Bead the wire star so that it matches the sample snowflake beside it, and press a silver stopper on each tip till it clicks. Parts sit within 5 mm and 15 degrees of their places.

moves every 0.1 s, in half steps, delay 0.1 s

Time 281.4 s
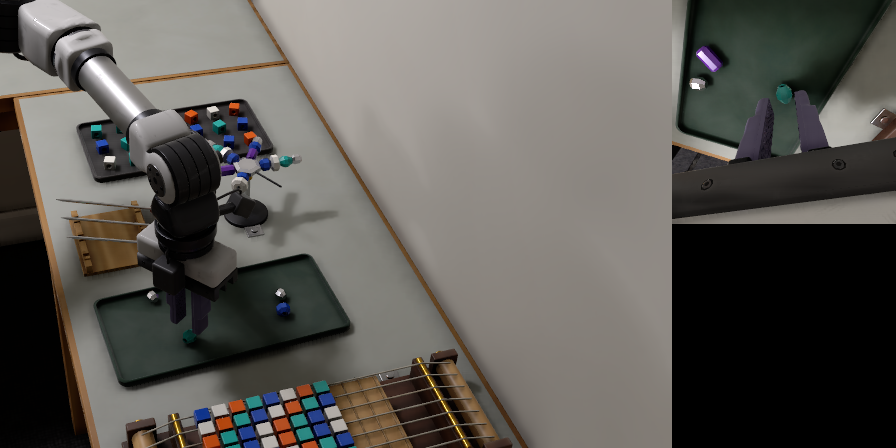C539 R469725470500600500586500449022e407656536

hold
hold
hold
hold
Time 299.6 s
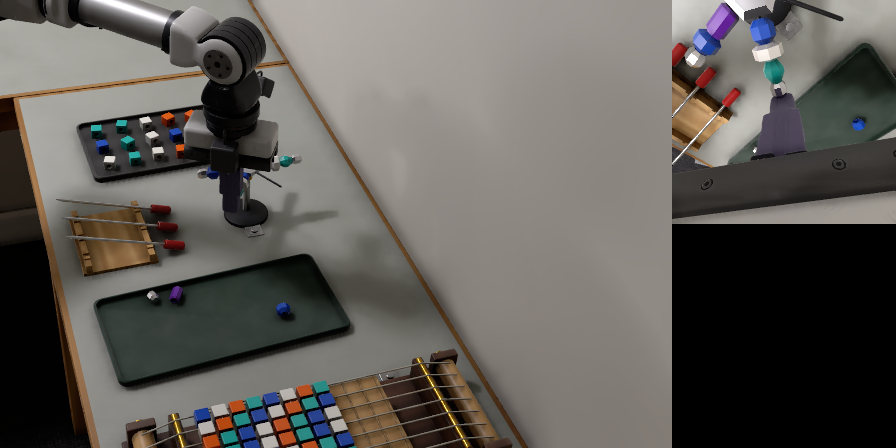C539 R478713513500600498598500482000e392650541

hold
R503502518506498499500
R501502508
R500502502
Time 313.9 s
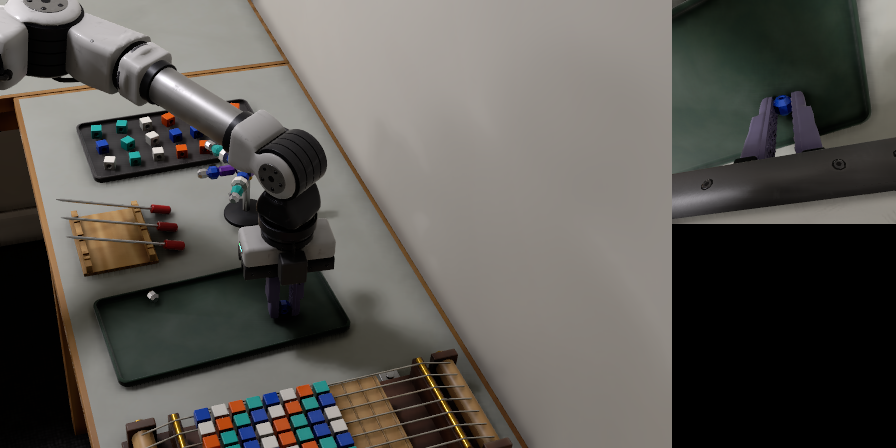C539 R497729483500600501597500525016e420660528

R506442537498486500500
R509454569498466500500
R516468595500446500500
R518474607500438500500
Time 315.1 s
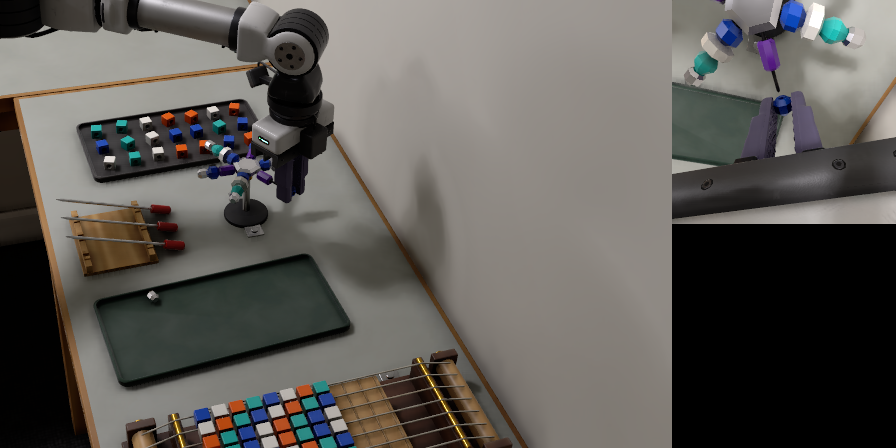C539 R498713522500600500564500577016e408651535

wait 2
R496500501
R492500503500500502500
R491500506
R489500508
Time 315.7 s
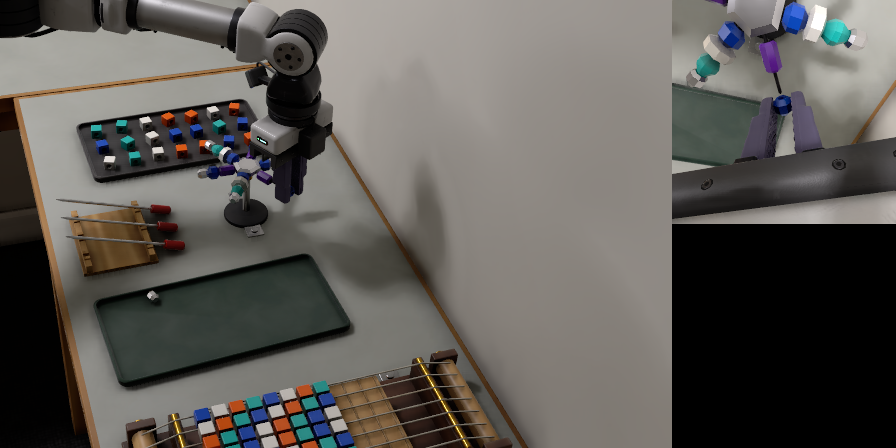C539 R497713522500600500564500577016e408651536

R486500511
R484500515
R482500515
R484500513500500500510
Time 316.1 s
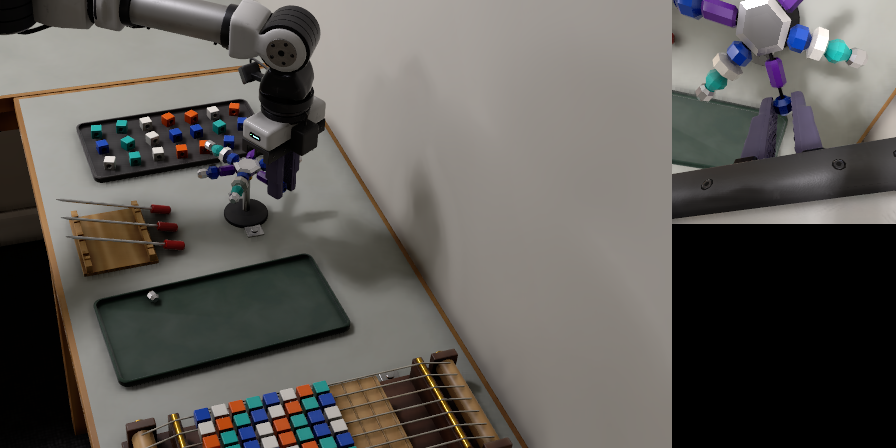C539 R494713525499600500564500577016e405651537

R489500508500500500507
hold
hold
hold
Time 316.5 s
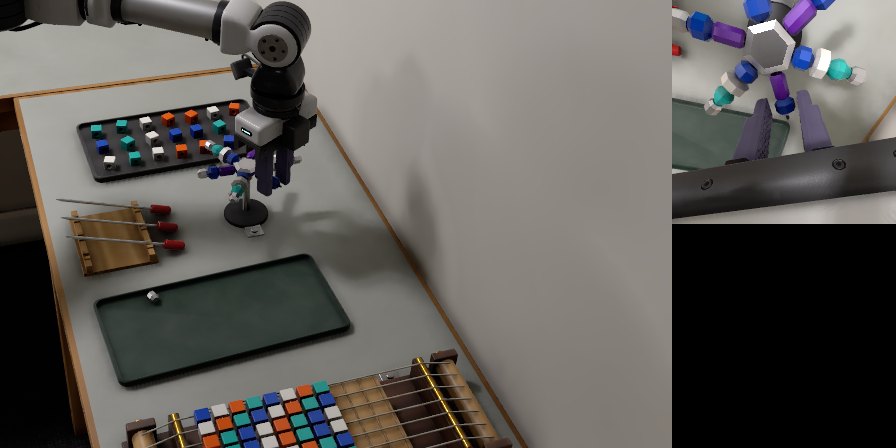C539 R492713526499600500564500577026e403650538

hold
hold
hold
hold
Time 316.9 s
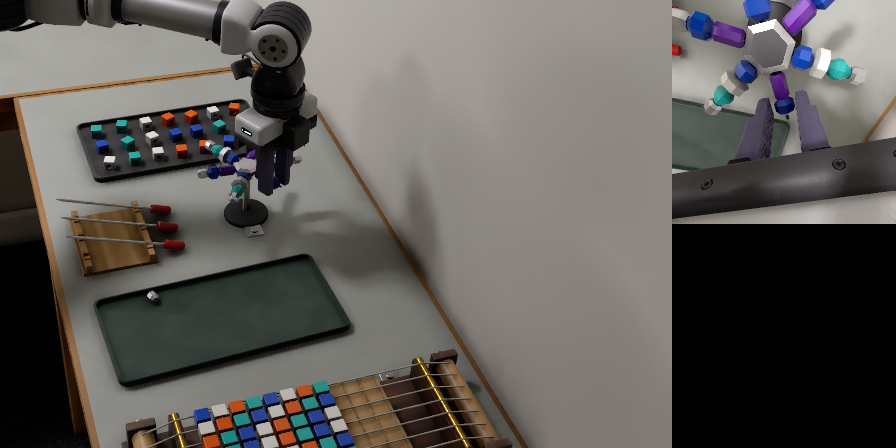C539 R492713526499600500564500577023e403650538

hold
R500484500
R498470498
R490464491500502498500
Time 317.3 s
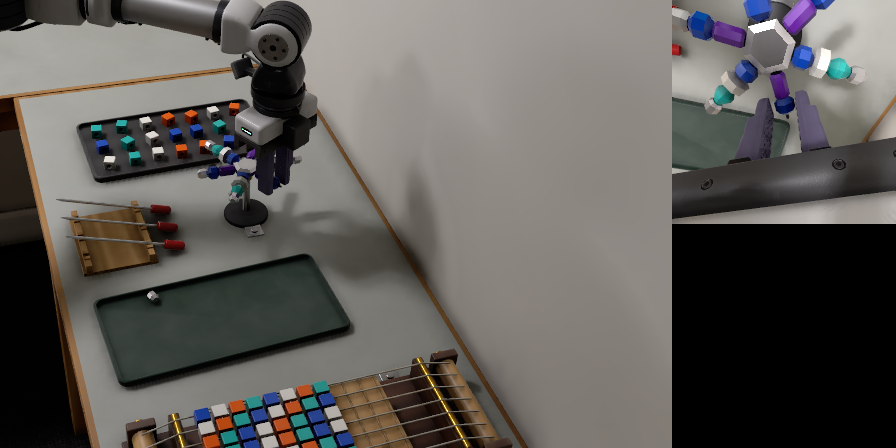C539 R492711526499600500564500577023e403649538

R480466479499502496496
R462478456495504495500e458502515
R445494436493508493500
R435506426492510491500
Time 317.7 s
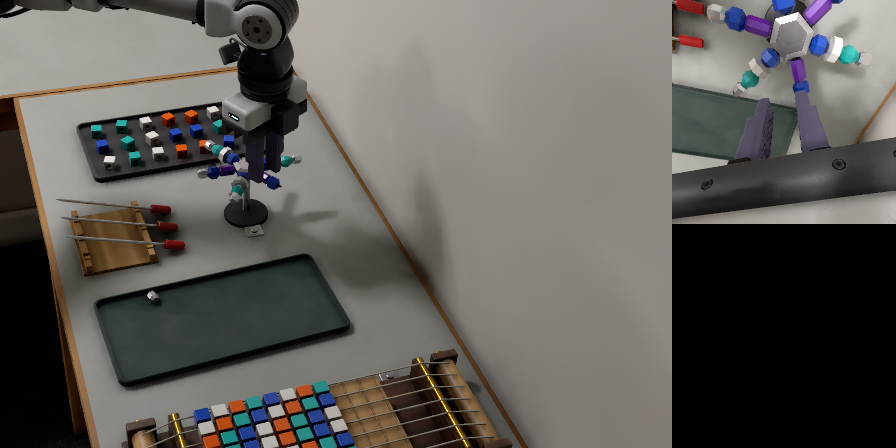C539 R487705521502600499566500575019e397647540

R432512422490510489500
R434524422488512490500
R437536423486512490500
R439546427486512490500
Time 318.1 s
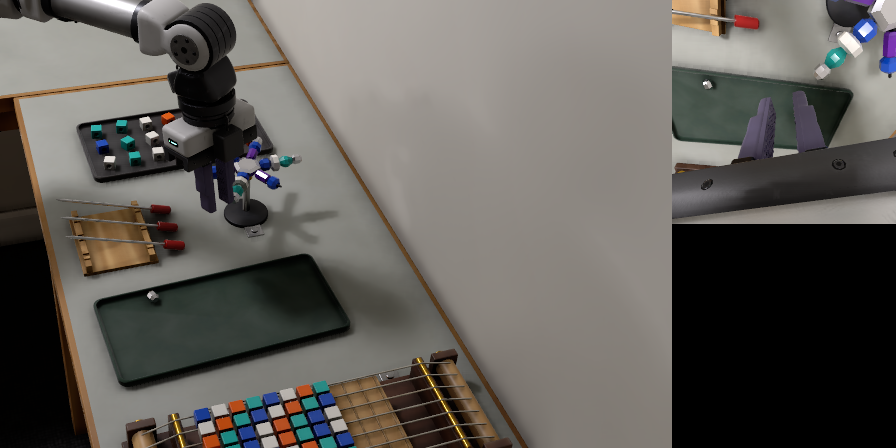C539 R473708505509599492571499570019e384652544

R442550433489510492500
R449550439491508493500
R460546452493508493500
R472536468
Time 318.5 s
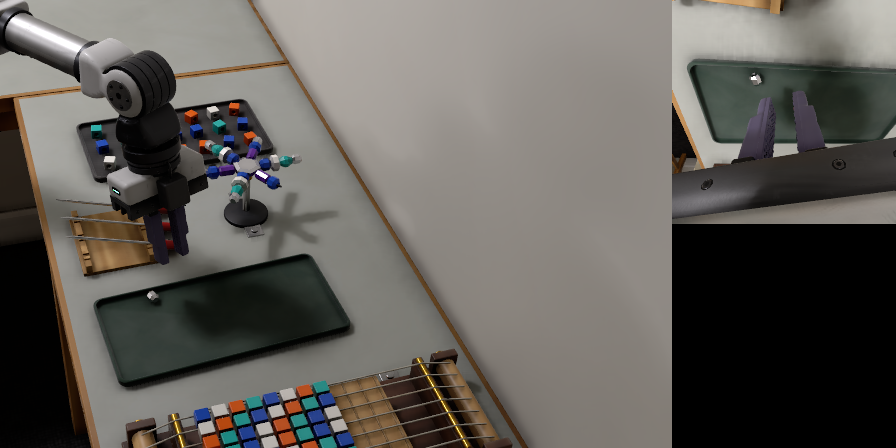C539 R460718491515597483576500565019e372661545

R485524482496502499500
R495512493
hold
hold
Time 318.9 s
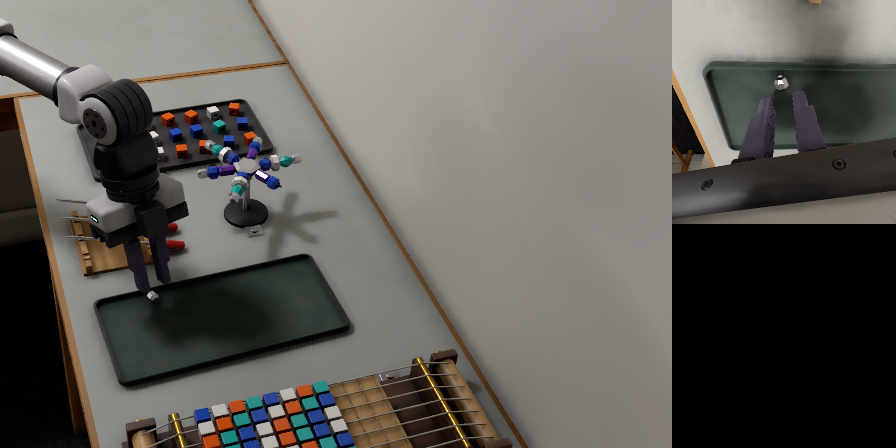C539 R456724486517597480578500563019e369665544

R500500500
hold
hold
hold
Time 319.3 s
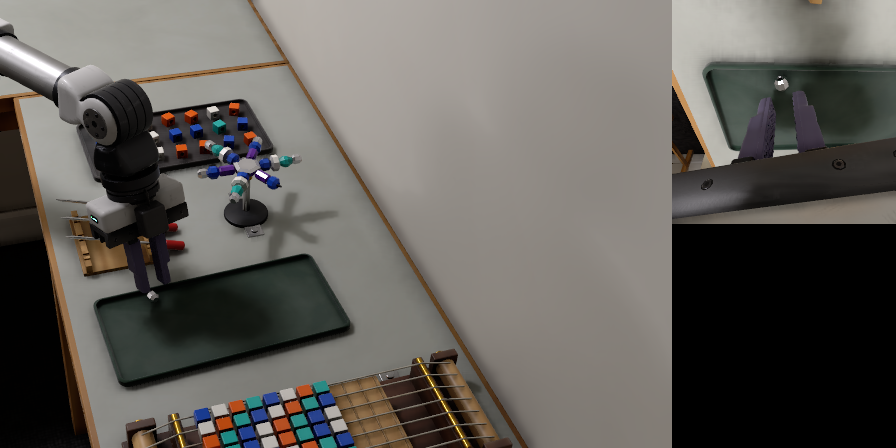C539 R456724486516597480578500563019e369665544

hold
hold
hold
hold
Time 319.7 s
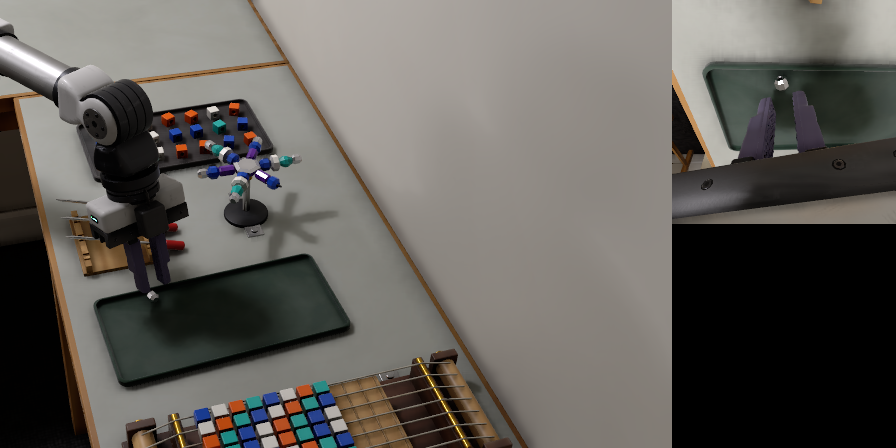C539 R456724486516597480578500563019e369665544

hold
hold
hold
R500512500
